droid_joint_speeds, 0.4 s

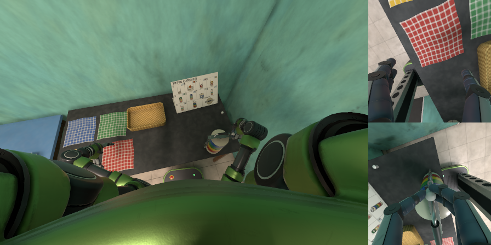R joints 34 -23 134 18 -76 153, 332 -351 290, 0 0 -100, -100 10 0, 8, tips 0 -14 144, 12 7 145, -12 14 146. L joints 61 -10 114 40 -95 105, 298 471 229, 0 0 -100, 94 -35 0, 126, tips 0 75 145, 12 -74 147, -12 -74 147. Torso joints 843. Base. Camera 92 -6 1027, 43 -5 -90, -11 -99 0

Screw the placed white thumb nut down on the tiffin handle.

[0.00, 0.00, 0.00, 0.00, 0.00, 0.00, 0.88, 0.000, -0.032, 0.009, 0.000, 0.015, 0.002, 0.000, 0.045, 0.015, 0.00, 0.00, 0.00, 0.00, 0.00, 0.00, 0.00, 0.000, 0.000, 0.000, 0.000, 0.000, 0.000, 0.000, 0.000, 0.000, 0.000, 0.000, 0.000, 0.000]
